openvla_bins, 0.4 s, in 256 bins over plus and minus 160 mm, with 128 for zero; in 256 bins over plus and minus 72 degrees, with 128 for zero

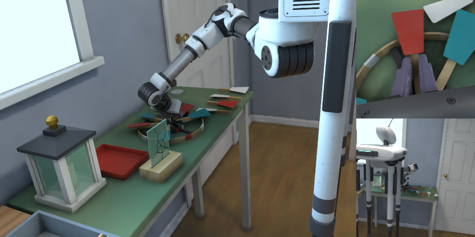R 0 -18 1350, 43 29 86, 87 12 -47, 11. Base. Camera 565, -11 -91 -40

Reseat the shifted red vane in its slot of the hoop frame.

128 130 129 129 128 128 56 128 128 128
